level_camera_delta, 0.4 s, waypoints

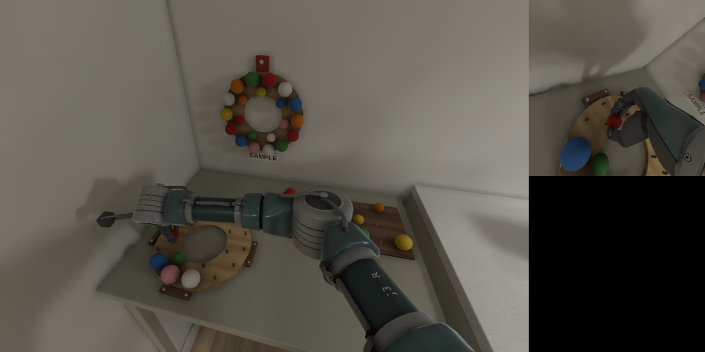R -261 506 427, 0 100 0, -29 0 96, 26, tips 15 25 124, 23 65 125, 6 66 125, -11 43 56, -22 42 51. Base. Head -7 36. Camera 558, 0 58 81, 100 0 0

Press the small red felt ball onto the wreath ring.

R500523500500500500483t503529490i498484494m500487494r500500501l501499501 B500500500
